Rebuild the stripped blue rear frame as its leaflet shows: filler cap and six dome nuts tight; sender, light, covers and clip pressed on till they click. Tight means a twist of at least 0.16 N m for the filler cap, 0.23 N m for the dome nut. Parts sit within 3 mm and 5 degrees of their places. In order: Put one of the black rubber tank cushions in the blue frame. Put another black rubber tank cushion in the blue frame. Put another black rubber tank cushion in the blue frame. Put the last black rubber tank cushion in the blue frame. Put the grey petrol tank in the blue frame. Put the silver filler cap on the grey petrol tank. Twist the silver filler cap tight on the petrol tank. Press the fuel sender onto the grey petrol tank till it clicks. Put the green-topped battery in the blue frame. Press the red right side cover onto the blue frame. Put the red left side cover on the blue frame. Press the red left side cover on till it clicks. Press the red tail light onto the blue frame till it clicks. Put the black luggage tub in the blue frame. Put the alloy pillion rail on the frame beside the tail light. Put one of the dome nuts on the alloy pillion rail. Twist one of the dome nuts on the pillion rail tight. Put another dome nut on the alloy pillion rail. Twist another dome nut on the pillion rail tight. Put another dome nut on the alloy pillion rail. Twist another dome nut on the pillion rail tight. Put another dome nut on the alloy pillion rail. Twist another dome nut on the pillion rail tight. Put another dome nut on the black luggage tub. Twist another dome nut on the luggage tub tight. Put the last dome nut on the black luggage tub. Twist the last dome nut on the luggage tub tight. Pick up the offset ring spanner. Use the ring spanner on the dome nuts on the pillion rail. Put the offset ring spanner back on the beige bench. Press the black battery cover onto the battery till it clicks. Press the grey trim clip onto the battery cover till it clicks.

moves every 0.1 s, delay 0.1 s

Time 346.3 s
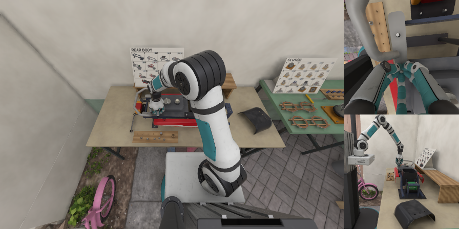C557 R473679372495600497591506540008t500489646i510497647m507509646r493510647l489496646e517547310 E500557

R501499499498552499500
R501499499498552498500
R500499499497552498500
R500499499497552499500
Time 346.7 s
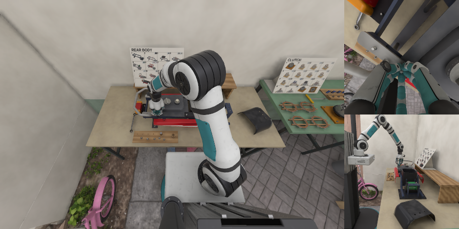C557 R473679372495600497594504466008t500489646i510497647m507510646r492510646l488496646e517547310 E500557

R501499498498541499500
R500499498499521500500i485506490l514507491
hold
R500498499500500500500
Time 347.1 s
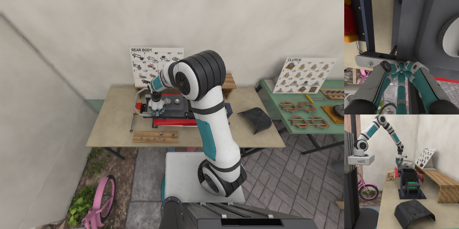C557 R473679372494600497568501426008t500489646i510497647m507510646r492510646l488496646e517547310 E500557

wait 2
Rt500505498i492503496m495494496r505493496l507503496
Rt500499500i499500500m500499500r500499500l500500501
R500497498i501500500m500501500r499500500l499500500
R501497498500498500500r499500499
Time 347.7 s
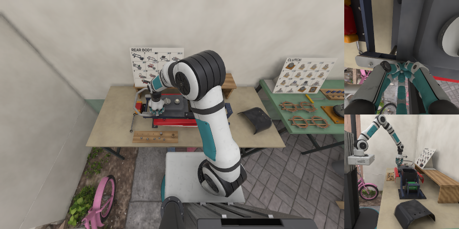C557 R473679372495600497568501427010t500488646i511497647m507510647r492511647l488496646e517547310 E500557

R501497499t500500499i500500499m500500499r499500499l499500499
R501497499501495501500t500499500i500500499m500500499r499501500
R501497499502477501500t500496500i503499499m502503499r498503500l496499500
R501498499502457501500i503499499l498499500
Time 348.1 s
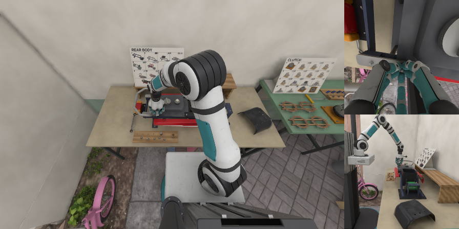C557 R473678371495600497571502429012t500487646i513496647m508512647r491511646l487496646e517547309 E500557

R501499499502448502500i503499499l498499500
R501500499503447502500i503499500
R501499499503446502500t500499500l499500500
R501499499503446502500
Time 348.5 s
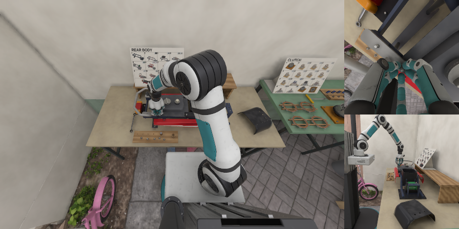C557 R473678371495600497600505501019t500483646i517495646m510514646r489514646l484495646e517547309 E500557

R501499499503446502500l499500501
R501499499503446502500
R501499499503446502500
R501499499503446502500
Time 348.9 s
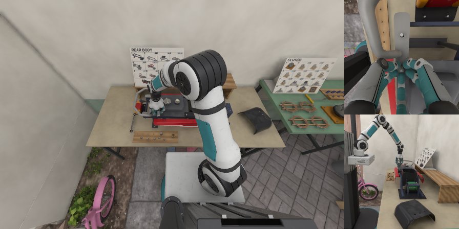C557 R473678371495600497569506572019t500482646i518495646m510515646r489514646l483495647e517547309 E500557

R501499499503446502500
R501498499503447502500
R501499499503447502500
R501499499503446502500
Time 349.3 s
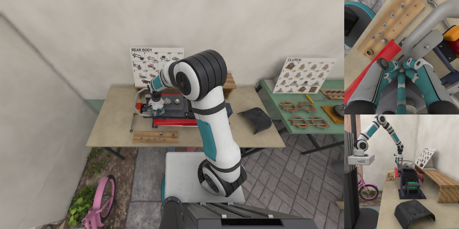C557 R473678371494600497507503600019t500482646i518495646m510515646r489514646l483495647e517547309 E500557

R501499499503446501500
R501499500503446501500
R501499499503446502500
R501499499503446502500
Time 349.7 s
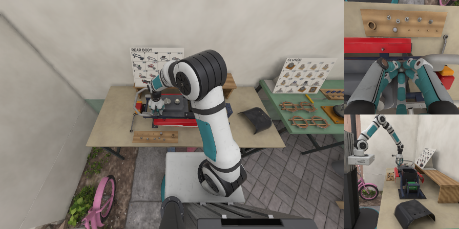C557 R473678372495600497433499575019t500482646i518495646m510515646r489514646l483495647e517547309 E500557

R501499499503446502500
R501499499503446502500
R501499499503447502500
R501498499503447502500
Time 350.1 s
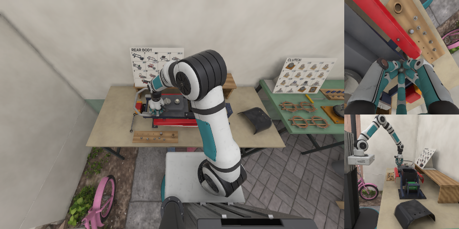C557 R473678372494600497400494504019t500482646i518495646m510515646r489514646l483495647e517547309 E500557

R501499499503446502500
R501499499503446502500
R501499499503446502500
R501500499504446502500
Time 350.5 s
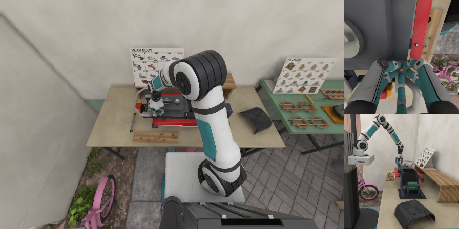C557 R473678371494600496427493432019t500482646i518495646m510515646r489514646l483495647e517547309 E500557

R501502499504448502500
R501502499502464501500
R501500499501485500500
hold
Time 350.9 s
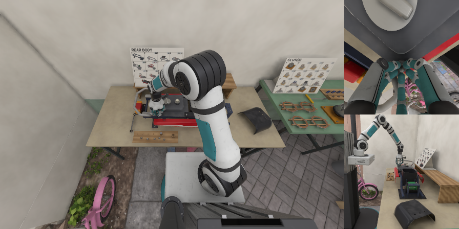C557 R473679372495600497488496401019t500482646i518495646m510515646r489514646l483495647e517547310 E500557

hold
Ri499500500r501500500l501500500
Rt500504500i496501500m498497500r503497500l505501500
hold
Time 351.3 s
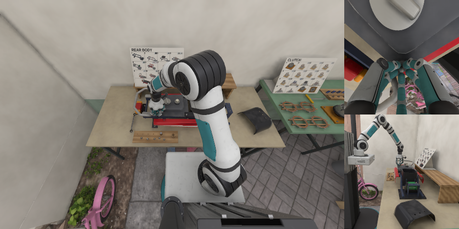C557 R473679371495600497490496401019t500483646i517495646m510514646r490514646l484495647e517547310 E500557

Rt500504500i495501500m498496500r503496500l505502499
Rt500504500i495501500m497496500r503496500l506502499
Rt500499500i495501500m497496500r503496500l501501500
Rt500500499i498500499m499499499r501499499l501500499
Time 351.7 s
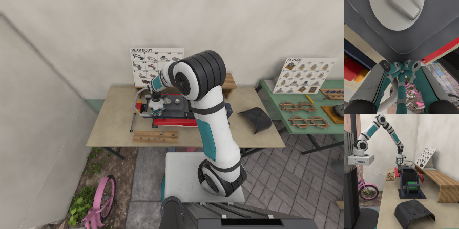C557 R473678372495600497490496401011t500487647i513496647m508511647r492511647l488496647e517547310 E500557

Rt500505498i493502496m497495497r504494496l507502496
Rt500509496i489504493m494492494r507491493l512504493
Rm494492494l512504493
R501499499500501500500
R501499499499517500500i489503493m494492494r506490493
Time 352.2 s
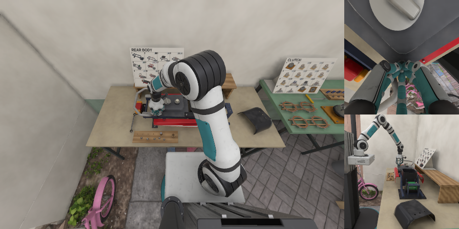C557 R473679371495600497490496401008t500487646i512497647m507510646r494510647l489497647e517547310 E500557

R501499499498537499500l512503493
R501499499497549499500
R501499499497552498500t500509495i487504492m493491493r506489492l514503492
R501499499497552498500t500510494i485504491m491489492r507487491l516504490
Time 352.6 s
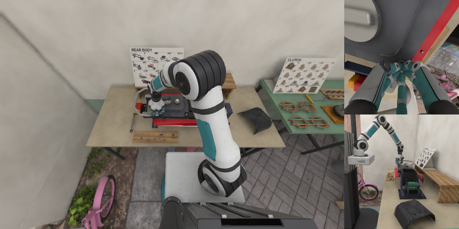C557 R473679372494600497440494420008t500487646i512496646m507509646r494510646l489497646e517547310 E500557

R500499499497552498500
R501499499498552499500
R501499499498552498500
R501499499497552498500
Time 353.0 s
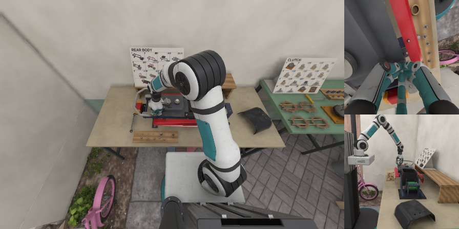C557 R473679372495600497400495494007t500487646i512496646m507509646r494509646l489497646e517547310 E500557

R500499499497552499500
R501499499497553499500i486505491m492490492l516502491
R501499499497553499500
R500499498497552498500
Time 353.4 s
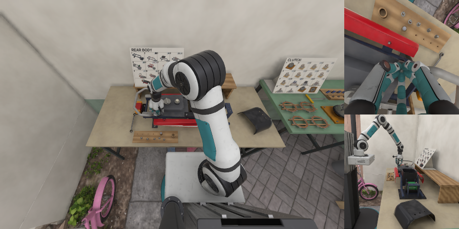C557 R473679372495600497419497558007t500487646i512496646m507509646r493509646l489497646e517547310 E500557

R500498498497552498500
R500499498497552499500
R501499498497552499500t500511494m493490493r508489492l517501490
R500498498497552499500
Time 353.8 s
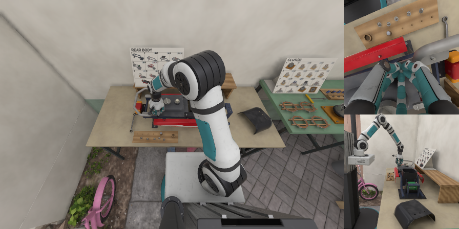C557 R473679371495600497482502598007t500487646i511497646m506509645r493509646l488497646e517547310 E500557

R500499499497552498500
R500499499498552498500
R500499499498552499500
R500498499498552499500i486504491r506487492
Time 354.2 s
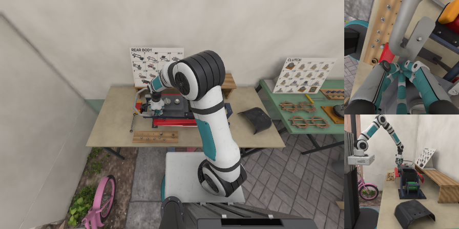C557 R473679372495600497555505583007t500488646i511496646m507509646r494510646l489496647e516548310 E500557

R500498499497552499500
R500499499497552499500
R500498499498552499500i487506492m490492493r504485492
R500498499498552498500
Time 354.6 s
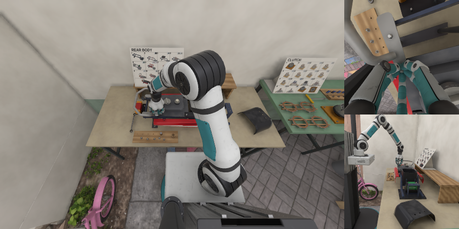C557 R473679371495600496598506521008t500488646i510494646m509507646r495511646l490495646e517548310 E500557

R500499499498541499500i488509491m487493492r504484491
R500499500499521500500
Ri488510492m484494492r507487492
hold
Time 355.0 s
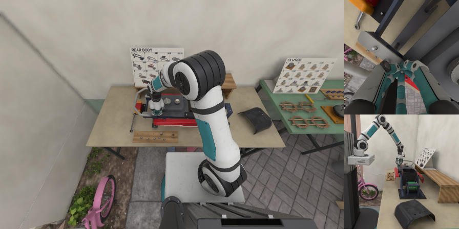C557 R473679371495600497597504475007t500489645i510494646m511507646r492509646l490497646e517547310 E500557

Rt500508495i489511492m483495491r508487491l516500491
R501498499t500504498i494505496m493496496r504493496l508500496
Rt500499500i500499500m500499500r500499500l501500500
R501498499500500500500m501499500r499500500l499500500
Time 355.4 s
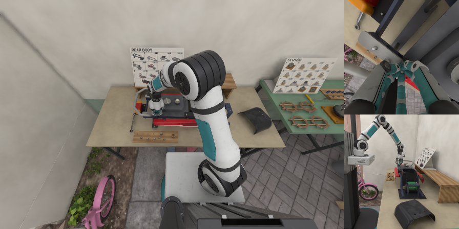C557 R473679371495600497597504475008t500489646i510494646m511508646r492509647l490497646e517547310 E500557

Rt500499500i501500500m500500499
R501498500500499500500m500501499r499500499l500499499
Rt500499499i501500499r500501499l499499499
R501498499t500497500i503499499m502503500r498503499l497498499
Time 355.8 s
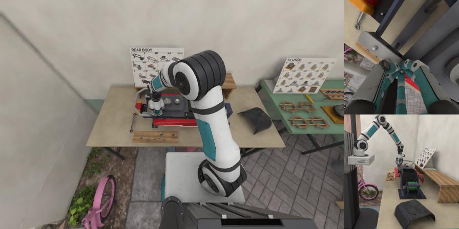C557 R473678372495600497597504476012t500487646i512493647m512509646r491511647l487496646e517547310 E500557

R501499499500501500500i502499499m501502500
R501500499t500498500m501502500
R501500499500501500500t500498500i502501500m499503500r499502500l498499500
Rt500498501m498503501l498500501
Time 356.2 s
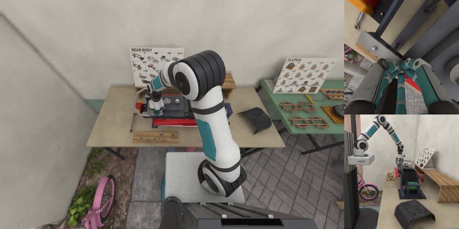C557 R473679372495600497597504475017t500484646i514492646m513511646r489513646l485495645e517547310 E500557

Ri502502501m498503501l498500501
hold
R501498499t500499500i502500501m500502500r500501501l498499501
R501496499
R501493499t500499500i501500500m500501500l499499500
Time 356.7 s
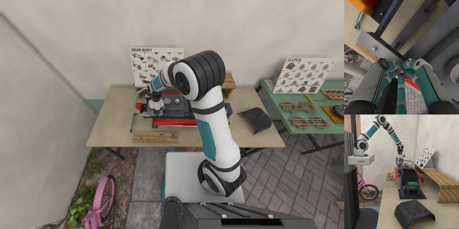C557 R473678372495600497597504475020t500482647i517494647m511514647r489514646l483495646e517547310 E500557

R501491499t500499500
R501493499
R501496499
hold
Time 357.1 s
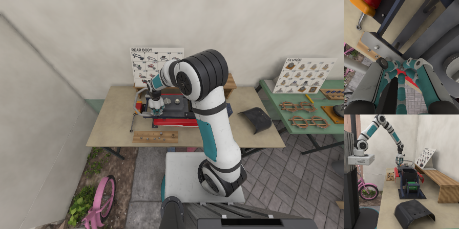C557 R473676372495600497597504475022t500481647i518494647m511515647r489515647l482494646e517546309 E500557

hold
hold
R499487496501497500500
R495474492501494500500
R487464486501489500500
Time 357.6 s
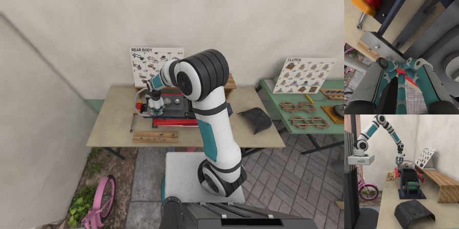C557 R472674371495600497597504476022t500481647i518494647m511515647r489515647l482494646e518545307 E500557

R480462479501483500500
R472465472502476499500
R466471466502472499500
R462480463501470499500
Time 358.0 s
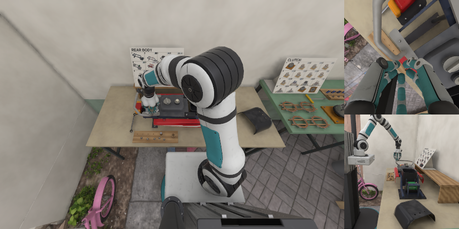C557 R464659363496600498600504500022t500481647i518494647m511515647r489515647l482494646e519540298 E500557

R462490463501470499500
R465505467501473499500
R471519472501477499500
R479535479500483500500
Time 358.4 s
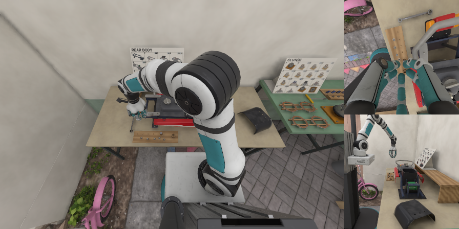C557 R448655349499600500591501542022t500481647i518494647m511515647r489515647l482494646e514539292 E500557

R486546486500489500500
R492554491500493500500
R494557493500494501500
R495558493500495501500
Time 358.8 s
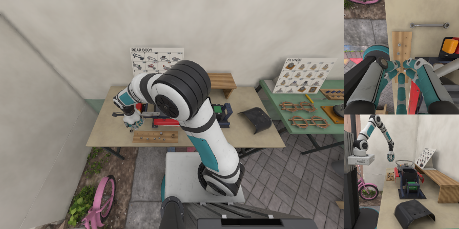C557 R440674342500600500581500559022t500481647i518494647m511515647r489515647l482494646e504546295 E500557

R496556494501496500500
R496549495501496500500
R497541495
R499531497500498501500
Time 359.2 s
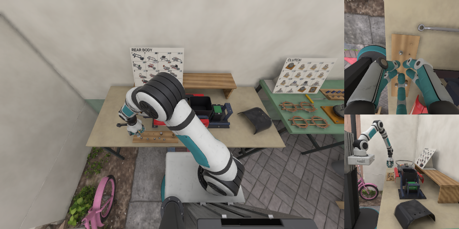C557 R438698340501600500576499564022t500481647i518494647m511515647r489515647l482494646e493558301 E500557

R500523498
R500515499
R501511499
R501505499
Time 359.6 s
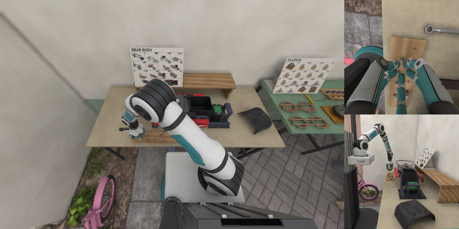C557 R437709339500600500575500566022t500481647i518494647m511515647r489515647l482494646e488565304 E500557

hold
hold
hold
hold
R501506500
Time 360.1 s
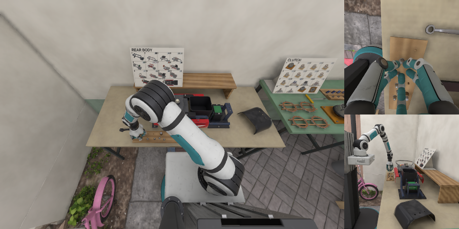C557 R437711339500600500575500566022t500481647i518494647m511515647r489515647l482494646e487565305 E500557

R502513500
R502518499
R501519499
R501516500
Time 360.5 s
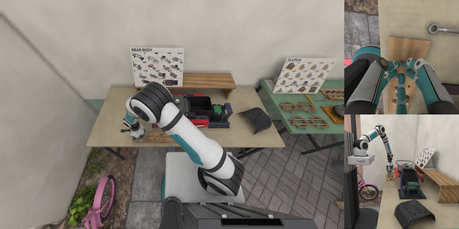C557 R438717339500600500575500566022t500481647i518494647m511515647r489515647l482494646e485570307 E500557

R502511500
R501505499
R501501499
hold
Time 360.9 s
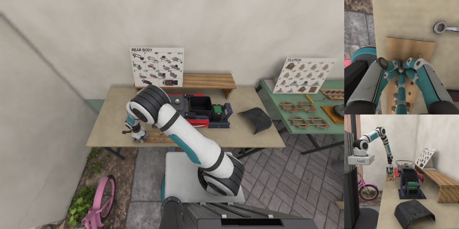C557 R438721339500600500575500566022t500481647i518494647m511515647r489515647l482494646e484573307 E500557

hold
Rt500503500i497501500m498497500r502497500l503501500
Rt500505500i495502500m497496500r503496500l504502500
Rt500505500m497496500r503496500l504502500
Rt500505500i495502500m497496500r503495500l505502500
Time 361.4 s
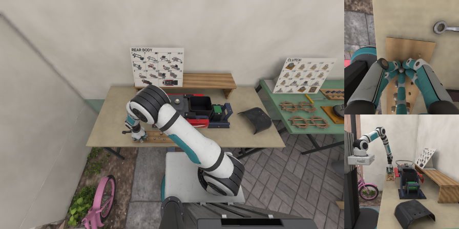C557 R438721339500600500575500566017t500484647i516495647m510513647r490513647l484495647e484573307 E500557

Rt500505500i495502500m497496500r503496500l505501500
Rt500501500i497501500m497495500r501499500l505501500
Rt500503499i496501498m498497498r503496498l504501498
Rt500507496i490503494m494492494r507491494l509503494
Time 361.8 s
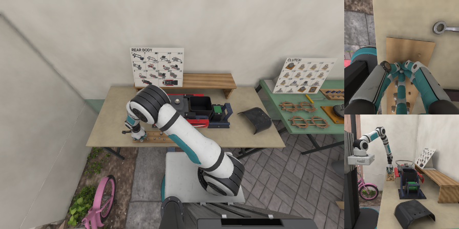C557 R438721340500600500575500566010t500487648i512496648m507510648r492510648l488496648e484572307 E500557

Rt500511493i485505490m491488490r510487490l514505490
Rt500512493i484505489m491487490r510486489l515505490
hold
Rl514504491
